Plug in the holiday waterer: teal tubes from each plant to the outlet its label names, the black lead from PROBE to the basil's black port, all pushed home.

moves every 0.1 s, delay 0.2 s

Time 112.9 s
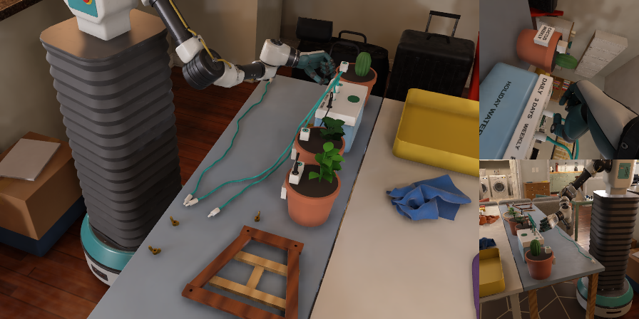C539 R582713620569540440567493574009t517530607i518564608m506544574r490540566l478539560e482682576

hold
R497506506504502501500t500496500i500504500
R491510512508504502500
R488512515512506502500
R487513515515507502500
R488514515516508502500
R489515514516509503500
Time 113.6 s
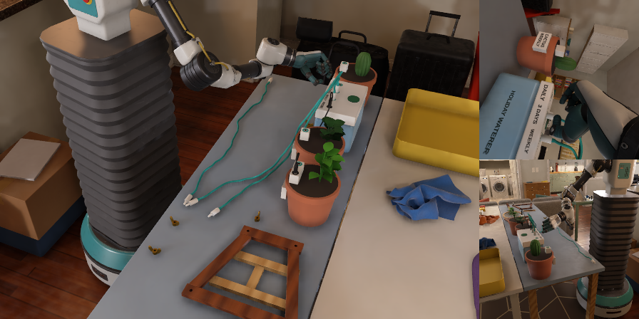C539 R578716624566548441571487569014t517527607i518568608m506544574r490540566l478539560e479685578

R490515514516509503500
R490514514516509503500
R491513515516509502500
R491513514516509502500
R491513514516509502500
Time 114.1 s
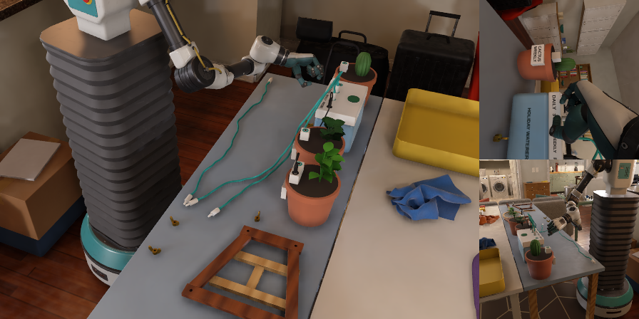C539 R571723631555566449581472551015t517526607i518568608m506544574r490540566l478539560e474692585

R491513515515509503500
R493511514513508503500
R495510512511507502500
R496508509509505501500
R498506506506504501500
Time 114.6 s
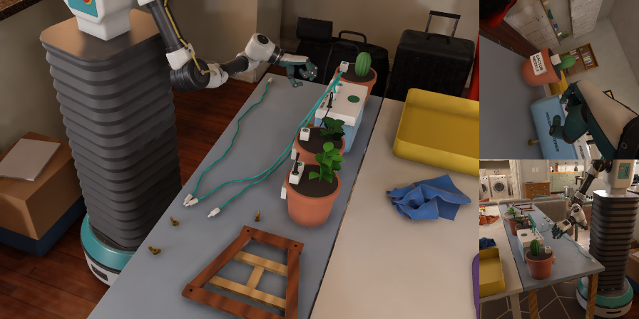C539 R565728639545581461589465529015t517526607i518568608m506544574r490540566l478539560e470697593

R500504504503502501500
R501503502
hold
hold
hold
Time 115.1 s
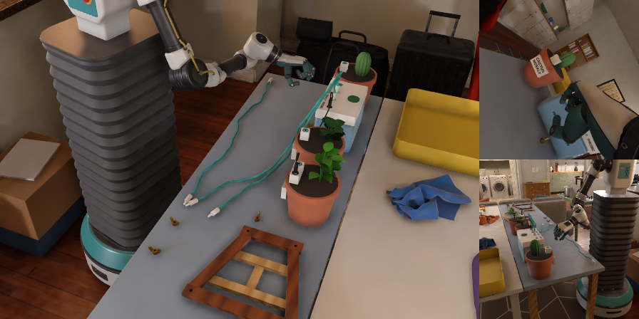C539 R563730642541585467591463520015t517526607i518568608m506544574r490540566l478539560e469698595

B498500505
B492500518
B483499536
R501502499 B476498551
B472497559
B472497559
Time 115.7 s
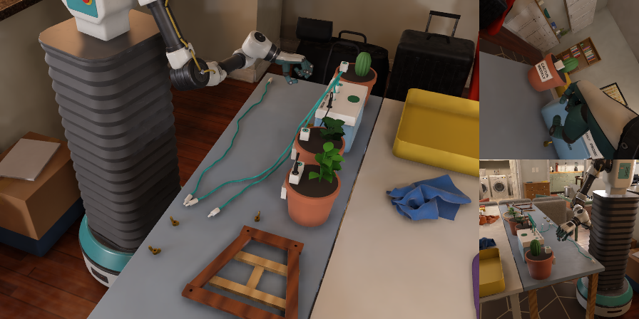C539 R560730650544585470589464527015t517526607i518568608m506544574r490540566l478539560e470698596

B475498553
B482499539
B492499520
hold
hold
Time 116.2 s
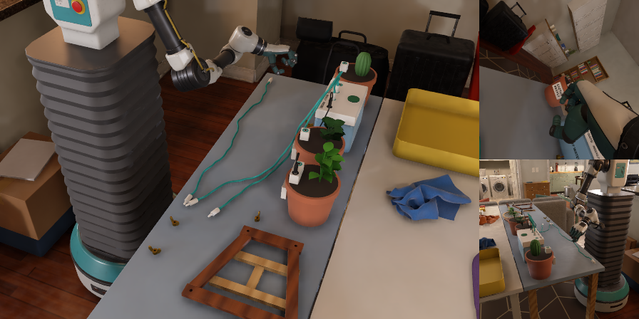C539 R550730667549585478583463542015t517526607i518568608m506544574r490540566l478539560e471698599

hold
hold
hold
hold
hold
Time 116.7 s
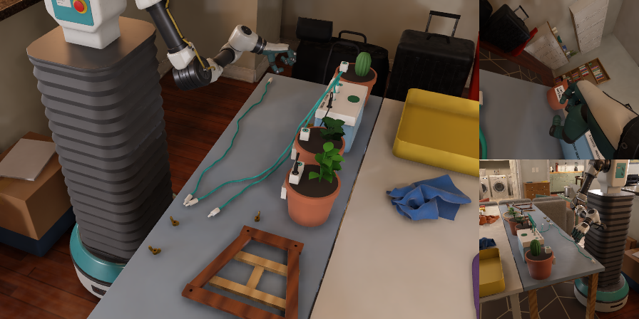C539 R550730668549585478583463543015t517526607i518568608m506544574r490540566l478539560e471698598

hold
hold
hold
R501503501503503502500
R500505502507505504500
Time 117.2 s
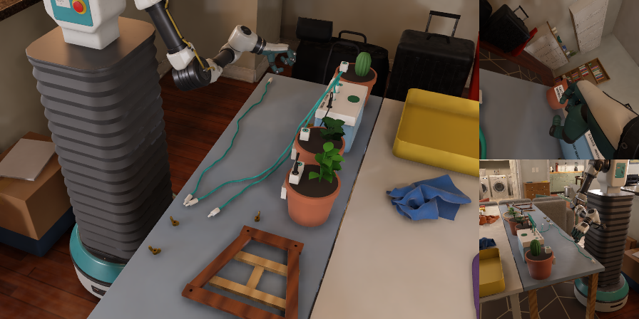C539 R550730668549585478583463543015t517526607i518568608m506544574r490540566l478539560e471698599

R499506504510508505500
R498508506512509506500
R496508507513510507500
R495509508514510507500
R494508509514510507500
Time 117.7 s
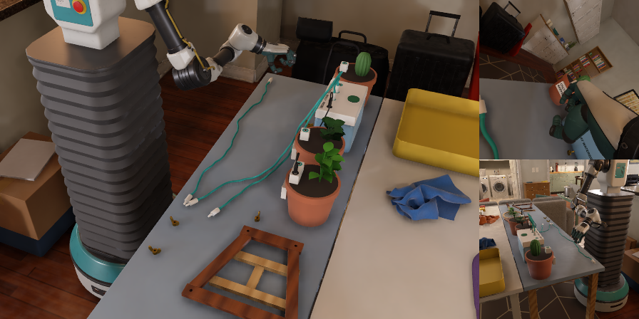C539 R549732669541590485589464529015t517526607i518568608m506544574r490540566l478539560e471698600

R494509509513509507500
R493508509514509507500
R493509509514510507500
R492509509513510507500
R492509510513510506500
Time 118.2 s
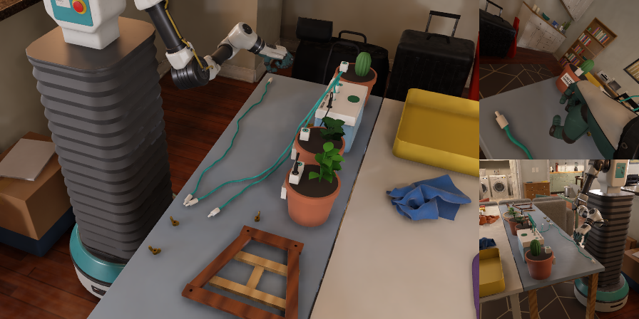C539 R544735674527596505596472502015t517526607i518568608m506544574r490540566l478539560e469700603

R492509510513510506500
R492509510513510506500
R491510510513510507500
R491511511513510507500
R492511510512508506500
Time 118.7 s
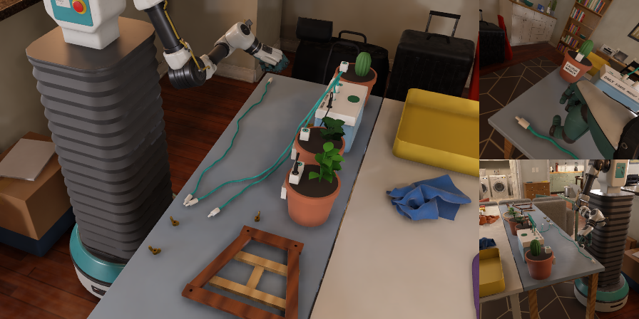C539 R538739679519595524597486479015t517526607i518568608m506544574r490540566l478539560e466701605

R493511508510507505500
R495512506507505504500
R496513505504503502500
R498510504502502501500
hold
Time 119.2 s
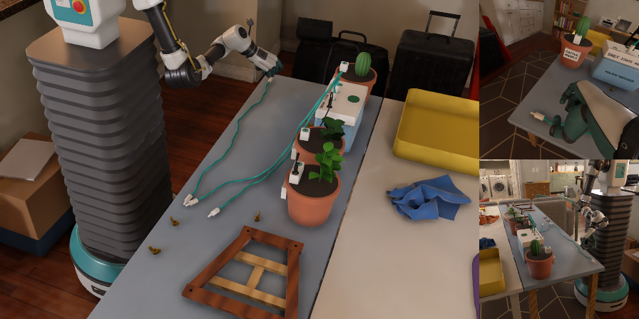C539 R534743683515591539594499465015t517526607i518568608m506544574r490540566l478539560e463703607

hold
hold
R505507508
R509513516
R510521522
